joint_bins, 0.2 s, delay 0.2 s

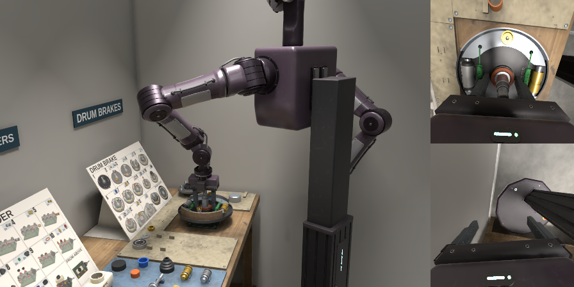R joints -56 1 1 92 0 -35 135, 27 -233 727, 0 -1 -100, -71 71 -1, 110. L joints 70 56 -118 117 -48 -28 81, 305 198 923, 4 -8 -100, -87 -49 0, 57. Torso joints 924. Base. Camera -675 1167 1502, 67 -70 -24, -73 -68 -2

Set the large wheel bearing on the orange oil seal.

128 128 128 128 128 128 128 255 136 135 133 140 115 130 136 133 128 128 128 128
